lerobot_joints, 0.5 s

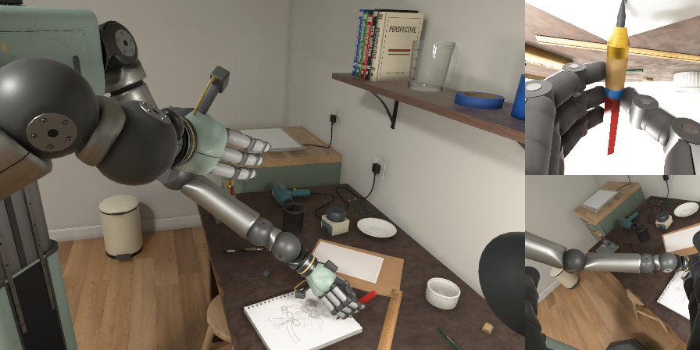R joints 52 45 -30 106 -68 35 170, 497 -56 1354, -12 96 -25, 92 1 -38, 126, tips 0 -75 145, 23 74 147, 0 74 147, -23 74 147. L joints 19 9 -12 52 1 -15 -75, 731 266 838, 82 1 -57, -1 100 0, 7, tips 0 14 144, 23 -12 146, 0 -11 146, -23 -11 147. Torso joints 926. Base. Camera 736 -554 1520, -29 88 -38, 95 32 3
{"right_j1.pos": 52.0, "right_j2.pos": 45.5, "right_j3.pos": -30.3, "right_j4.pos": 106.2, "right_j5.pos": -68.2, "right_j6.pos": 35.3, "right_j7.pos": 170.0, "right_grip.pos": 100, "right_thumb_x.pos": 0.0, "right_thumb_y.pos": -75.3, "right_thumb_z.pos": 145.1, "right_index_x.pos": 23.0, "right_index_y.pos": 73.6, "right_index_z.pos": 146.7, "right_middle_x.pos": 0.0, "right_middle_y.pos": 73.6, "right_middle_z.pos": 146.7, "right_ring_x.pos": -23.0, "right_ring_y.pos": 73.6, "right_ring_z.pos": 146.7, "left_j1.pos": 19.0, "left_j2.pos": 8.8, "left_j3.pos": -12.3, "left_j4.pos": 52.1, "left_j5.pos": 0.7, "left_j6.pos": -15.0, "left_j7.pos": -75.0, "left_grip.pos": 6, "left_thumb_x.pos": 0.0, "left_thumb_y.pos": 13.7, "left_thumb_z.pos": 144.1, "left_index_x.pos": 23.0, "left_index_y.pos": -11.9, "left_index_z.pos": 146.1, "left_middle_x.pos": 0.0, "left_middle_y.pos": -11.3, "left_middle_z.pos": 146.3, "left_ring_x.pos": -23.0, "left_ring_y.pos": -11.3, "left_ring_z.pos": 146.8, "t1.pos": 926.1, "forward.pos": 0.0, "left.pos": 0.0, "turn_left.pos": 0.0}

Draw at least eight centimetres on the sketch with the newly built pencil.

{"right_j1.pos": 52.1, "right_j2.pos": 45.4, "right_j3.pos": -30.3, "right_j4.pos": 106.1, "right_j5.pos": -68.2, "right_j6.pos": 35.3, "right_j7.pos": 169.9, "right_grip.pos": 100, "right_thumb_x.pos": 0.0, "right_thumb_y.pos": -75.3, "right_thumb_z.pos": 145.1, "right_index_x.pos": 23.0, "right_index_y.pos": 73.6, "right_index_z.pos": 146.8, "right_middle_x.pos": 0.0, "right_middle_y.pos": 73.6, "right_middle_z.pos": 146.8, "right_ring_x.pos": -23.0, "right_ring_y.pos": 73.6, "right_ring_z.pos": 146.8, "left_j1.pos": 12.7, "left_j2.pos": 7.5, "left_j3.pos": -14.2, "left_j4.pos": 61.0, "left_j5.pos": 4.8, "left_j6.pos": -18.0, "left_j7.pos": -75.9, "left_grip.pos": 0, "left_thumb_x.pos": 0.0, "left_thumb_y.pos": -10.6, "left_thumb_z.pos": 131.0, "left_index_x.pos": 23.0, "left_index_y.pos": 4.4, "left_index_z.pos": 138.7, "left_middle_x.pos": 0.0, "left_middle_y.pos": 5.4, "left_middle_z.pos": 138.5, "left_ring_x.pos": -23.0, "left_ring_y.pos": 5.0, "left_ring_z.pos": 139.8, "t1.pos": 926.1, "forward.pos": 0.0, "left.pos": 0.0, "turn_left.pos": 0.0}
